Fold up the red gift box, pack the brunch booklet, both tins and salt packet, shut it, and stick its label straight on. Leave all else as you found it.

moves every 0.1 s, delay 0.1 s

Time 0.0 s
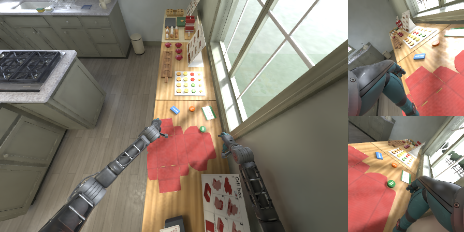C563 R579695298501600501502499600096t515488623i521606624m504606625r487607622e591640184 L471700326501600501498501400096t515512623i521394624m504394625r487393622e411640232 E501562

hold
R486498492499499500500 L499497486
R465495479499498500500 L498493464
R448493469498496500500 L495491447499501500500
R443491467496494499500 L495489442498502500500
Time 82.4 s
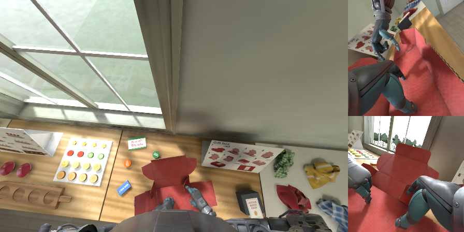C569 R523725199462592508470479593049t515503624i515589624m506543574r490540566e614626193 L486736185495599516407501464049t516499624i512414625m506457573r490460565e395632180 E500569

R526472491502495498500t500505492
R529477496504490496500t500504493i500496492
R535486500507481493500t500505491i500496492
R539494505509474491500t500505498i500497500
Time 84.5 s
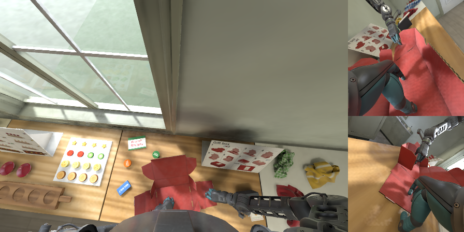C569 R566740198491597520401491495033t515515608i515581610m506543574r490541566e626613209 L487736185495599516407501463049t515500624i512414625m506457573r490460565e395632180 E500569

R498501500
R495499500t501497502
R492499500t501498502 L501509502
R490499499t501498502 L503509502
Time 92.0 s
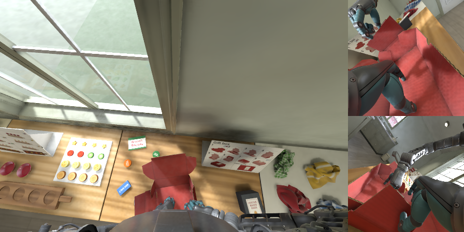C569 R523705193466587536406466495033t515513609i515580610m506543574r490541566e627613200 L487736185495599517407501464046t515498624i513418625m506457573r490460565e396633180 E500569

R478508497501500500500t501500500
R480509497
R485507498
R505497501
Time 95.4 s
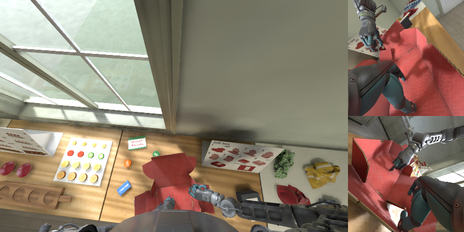C569 R534716213484587546401488488029t516516607i516578607m506544574r490540566e628611203 L487736185495599517407501464046t515498624i513417625m506457573r490460565e396633180 E500569

R499514507
R499512507
R500507504
hold
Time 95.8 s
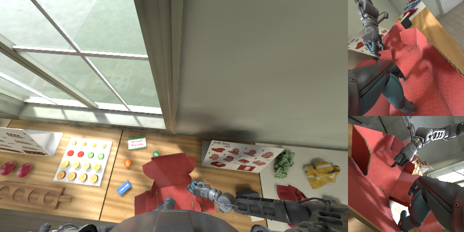C569 R533722216484587546401488488029t516516607i516578607m506544574r490540566e625615204 L487736185495599517407501464046t515498624i513418625m506457573r490460565e396633180 E500569

hold
hold
Rt501506499i501495500
hold
Ri500495500
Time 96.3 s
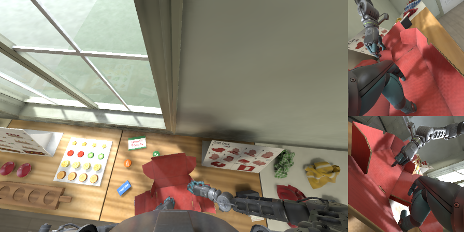C569 R533722216484588546401488488025t516519607i517575608m506544574r490540566e625616205 L487736185495599517407501464046t515498624i513417625m506457573r490460565e396633180 E500569

Rt500502500i500495500
Ri500495500
Rt500499500i501495500
Rt500496500i501495500
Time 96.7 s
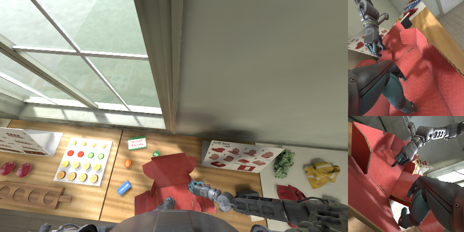C569 R533722216484588546401488488019t517522606i517568608m506544574r490540566e625616205 L487736185495599517407501464046t515498624i513417625m506457573r490460565e396633180 E500569

Ri501495500
Ri500495500
Ri500495500
Ri500495500
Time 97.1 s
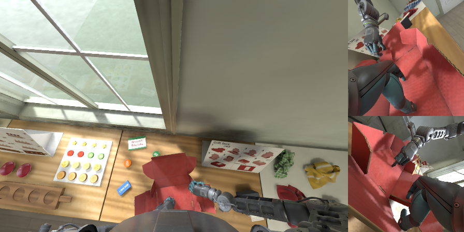C569 R533722216484588546401488488019t517519606i518563608m506544574r490540566e625616204 L487736185495599517407501464046t515498624i513417625m506457573r490460565e396633180 E500569

Ri501495500
Ri501495500
Ri500495500
Ri500495500
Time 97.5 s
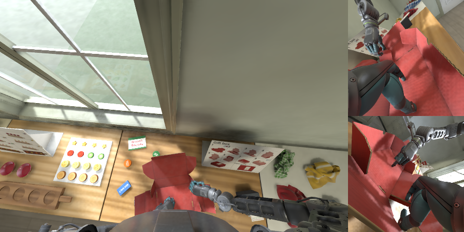C569 R533722216484588546401488488016t517519606i519557608m506544574r490540566e625616205 L487736185495599517407501464046t515498624i513417625m506457573r490460565e396633180 E500569

Ri500495500
Rt500503500i501498499
Rt500510498i501493495m500500498r500500498
Rt500504500i500498500m500500501r500500501
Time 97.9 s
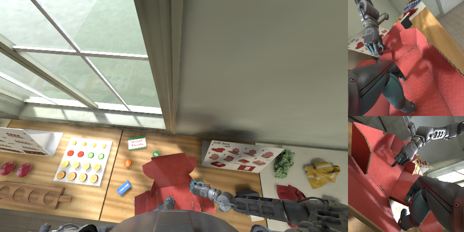C569 R533722216484588546401488488012t517521606i519552607m506544574r490540566e625616205 L487736185495599517407501464046t515498624i513417625m506457573r490460565e396633180 E500569

Rt501505500m500500501r500500501
Rt501504501r500500501
hold
Rt500505500
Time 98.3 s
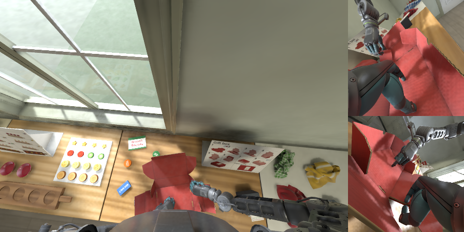C569 R533722216484588546401488488004t518528607i519551608m506543574r490540566e625616205 L487736185495599517407501464046t515498624i513417625m506457573r490460565e396633180 E500569

Rt500505500
hold
Rt501506497i502492495m500500498r500500498
Rt501512493i503486490m500500497r500500497
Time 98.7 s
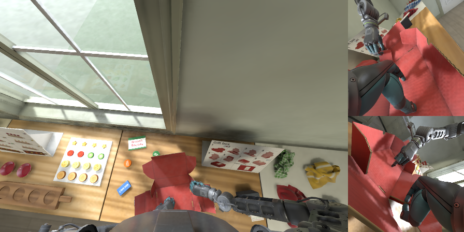C569 R533722216484588546401488488000t518533607i519552608m506543574r490540566e625616205 L487736185495599517407501464046t515498624i513418625m506457573r490460565e396633180 E500569

Rt502516490i505482486m500500497r500500497
R503501498500500499500m500500497r500500497
R504501496499499498500t502517489i505481485m500500497r500500497
R504501493t502517490m500500497r500500497
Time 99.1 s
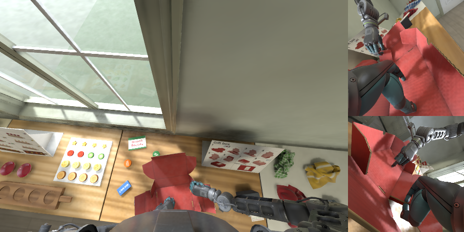C569 R533722216484588545401489487000t518534607i519551608m507544571r490540562e625616204 L487736185495599516407501464046t515498624i513417625m506457573r490460565e396633180 E500569

R504501492499499498500m500500497r500500497
R505502491498499498500 L500502500
R505502492498499498500m500500497r500501497 L500490501
R504502494t501517489i504482487m500500497 L500474501500497500500t500501500i502493499m500500501r500500501
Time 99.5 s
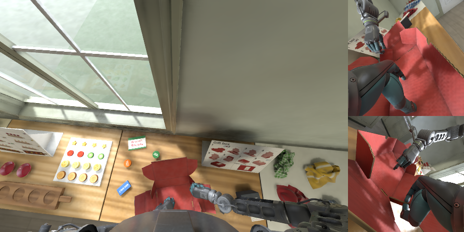C569 R533722213485589543402490485000t518534607i519550607m507544567r490540559e625615203 L487735185494599516407501464049t515498624i514411626m506457573r490460565e396632180 E500569

R502502497499500499500 L495461501501491499500
Ri504483487m500501498r500501499 L487453500502483497500i500499500e478477488
L478446498504475494500e474471484
L468445491505470493500e474466481
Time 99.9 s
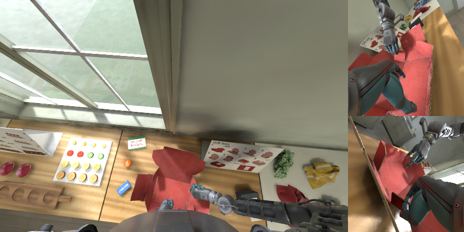C569 R534722212485589542402490485000t520535606i519550607m507544564r490542556e625615203 L484718186495598517415505447051t515498624i515408625m506457574r490460566e388626177 E500569

L461450481505467492500e478466481
L458464470505467492500e487472482
L456480458505467492500
L453496453505467492500
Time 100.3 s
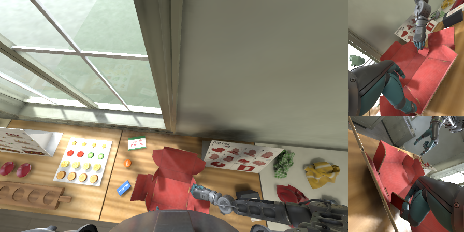C569 R534722212485589542402490485000t520535606i519550607m507545564r490542556e625615203 L464699174497598521456518412051t515498624i515408625m506457574r490460566e379610167 E500569

L450508453506467493500
L448514462505467493500
L446514473504469493500
L457510485504477495500
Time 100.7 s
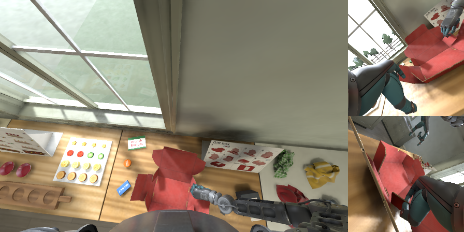C569 R534722212485589542402490485000t520535606i519550608m507545564r490542556e625615203 L445703159497597525498525403051t515498624i515408625m506457574r490460566e383609160 E500569

L479505493502489498500
hold
hold
hold
hold
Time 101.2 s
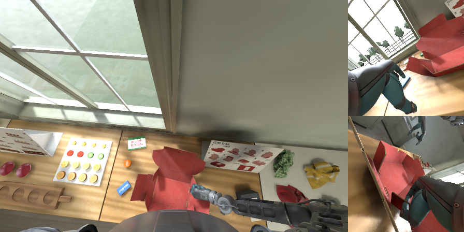C569 R534722212485589542402490485000t520535606i519550607m507545564r490542556e625615203 L436705156496596527513528405051t515498624i515408625m506457574r490460566e384608158 E500569

hold
L499500499
hold
L499501500
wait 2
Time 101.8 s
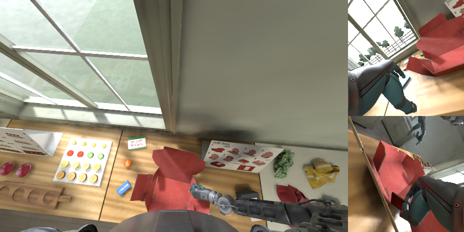C569 R534722212485589542402490485000t520535606i519550607m507545564r490542556e625615203 L436705156496596527513528405051t515498624i515408625m506457574r490460566e384608158 E500569

Rt498516491i504483486m500500499r500501499 L489501519500506500500
L479501538499513500500
L472502548499515500500
L475502545499515500500
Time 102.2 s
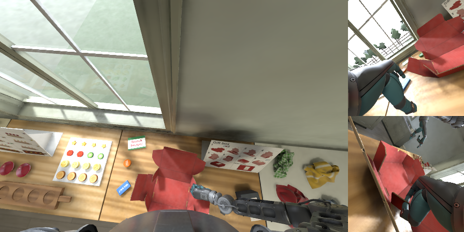C568 R536723213485589542402490485000t519535606i519550607m507545563r490543555e628616205 L434706165498596527505527404051t515499624i515408625m506457574r490460566e380607165 E500569

L480503543498514500500
L486504543498511500500
L497507540497506500500
L506510535497502500500
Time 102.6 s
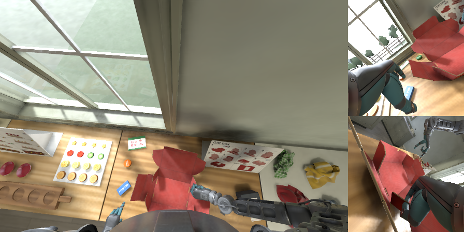C569 R534722212485589542402490485000t519535606i519550607m507545563r490543555e625615203 L423707183503597524485524404051t515499624i515408625m506457574r490460566e366599179 E500569

L511514526501499500500
L511518516505496500500
L510523504510493499500
L509525496514493498500
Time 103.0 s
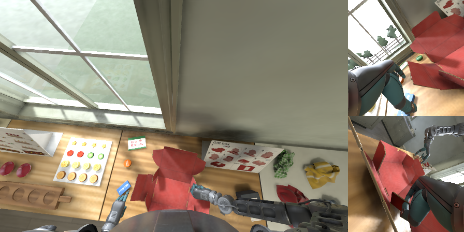C569 R534722212485589542402490485000t519535606i519550607m507545563r490543555e625615203 L427714196503596527487527405051t515499624i515408625m506457574r490460566e370606178 E500569

L513520491514496498500
L516512492512501498500
L518502492510508498500
L520495492508513499500
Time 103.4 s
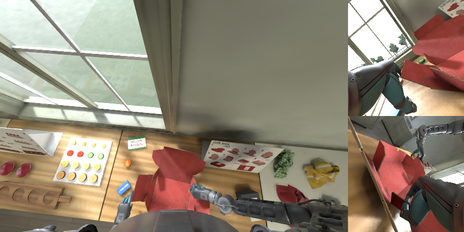C569 R534722212485589542402490485000t519535606i519550607m507545563r490543555e625615203 L432721193505590544492544411051t515499624i515408625m506457574r490460566e380616173 E500569

L522493492506514499500
L522493493506514499500
L513495496504509500500i501501500
L504498498501503500500
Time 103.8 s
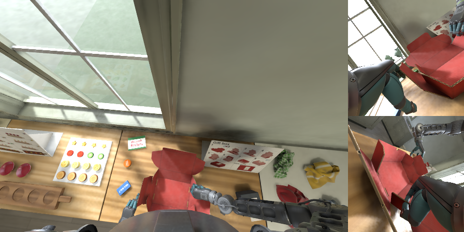C569 R534722212485589542402490485000t519535606i519550607m507545563r490543555e625615203 L442718191516584552476554419051t515499624i515408625m506457574r490460566e382618173 E500569

hold
hold
R497502494499504497500 L502500498501500500500
R493502488499508495500 L504499495502501499500
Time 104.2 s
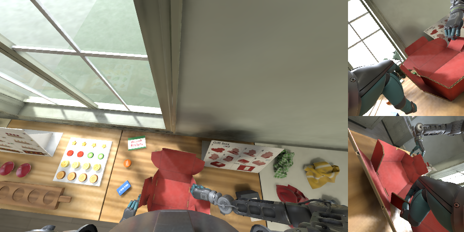C569 R534722212485589542402490485000t519535606i519550607m507545563r490543555e625615203 L443717190517584552474555421051t515499624i515409625m506457574r490460566e382618173 E500569

R492504484498509495500i504482485 L505499492
R493505485498509495500 L504499493502500500500
R493506486498510496500 L505499494503500500500i499500500
R492507486497510497500 L506498494502501499500
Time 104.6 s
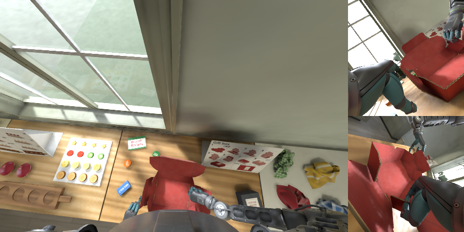C569 R531723207495591542400496498000t518535606i520549607m507545563r490543555e623618198 L445717188518582554474557422051t515499624i515408625m506457574r490460566e384619172 E500569

R493508487497509498500 L505498494502501499500
R494509488498509498500 L505499494502500499500
R496510487498508499500 L506499493502500499500
R497509488498506499500 L505499494i501499500
